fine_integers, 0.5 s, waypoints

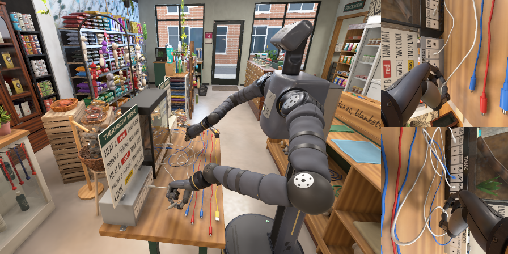R 522 -203 932, 41 -48 -77, 76 66 0, 1, tips 18 36 106, 20 58 108, 6 45 63, -10 43 56, -22 42 51. L 522 359 932, 40 49 -77, -77 64 0, 1, tips 18 -35 106, 19 -58 108, 7 -45 62, -10 -43 56, -22 -42 51. Base. Camera 388 901 1526, 10 -91 -41, -99 -11 0
52208,-20333,93182,10335,22674,-3737,81,1752,3552,10606,1970,5766,10815,624,4500,6299,-968,4296,5553,-2210,4195,5054,52200,35898,93156,-10574,22587,3795,123,1766,-3529,10617,1897,-5756,10793,667,-4547,6212,-1027,-4284,5596,-2198,-4196,5093,0,0,0

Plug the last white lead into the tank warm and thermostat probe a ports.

54370,-11766,94047,5999,23838,-2137,51,1954,4939,9816,2092,4468,9907,626,4430,6274,-977,4320,5545,-2179,4196,5047,54302,35476,93924,-6120,23873,2096,58,2068,-5624,9322,2258,-3859,9490,669,-4556,6214,-1063,-4274,5568,-2158,-4192,5086,-6,0,0
